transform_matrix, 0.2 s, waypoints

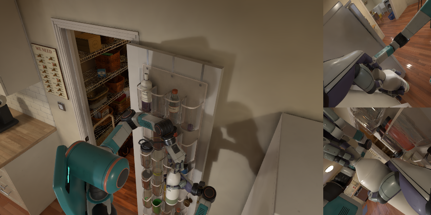R 358 87 1445, -99 11 2, 11 99 0, 42, tips 16 15 121, 20 80 123, 3 65 123, -13 71 119, -28 97 101. L 388 77 1542, 0 0 -100, -39 92 0, 23, tips 11 -27 121, 24 -64 123, 7 -66 123, -8 -28 64, -17 -31 57. Camera 87 -592 2395, 27 79 -55, 95 -30 2
right matrix: 0.017 0.114 -0.993 0.358 0.001 0.994 0.114 0.087 1.000 -0.003 0.016 1.445; gripper: 0.042; thumb: 0.016 0.015 0.121; index: 0.020 0.080 0.123; middle: 0.003 0.065 0.123; ring: -0.013 0.071 0.119; little: -0.028 0.097 0.101
left matrix: -0.921 -0.388 -0.002 0.388 -0.388 0.921 -0.002 0.077 0.003 -0.001 -1.000 1.542; gripper: 0.023; thumb: 0.011 -0.027 0.121; index: 0.024 -0.064 0.123; middle: 0.007 -0.066 0.123; ring: -0.008 -0.028 0.064; little: -0.017 -0.031 0.057

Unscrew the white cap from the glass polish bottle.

right matrix: 0.013 0.161 -0.987 0.360 -0.003 0.987 0.161 0.089 1.000 0.001 0.014 1.444; gripper: 0.027; thumb: 0.015 0.046 0.114; index: 0.020 0.065 0.122; middle: 0.005 0.045 0.115; ring: -0.012 0.066 0.119
left matrix: -0.880 -0.475 -0.002 0.389 -0.475 0.880 -0.002 0.078 0.003 -0.001 -1.000 1.541; gripper: 0.008; thumb: 0.020 -0.054 0.110; index: 0.021 -0.051 0.119; middle: 0.006 -0.051 0.116; ring: -0.008 -0.028 0.063; little: -0.016 -0.031 0.057
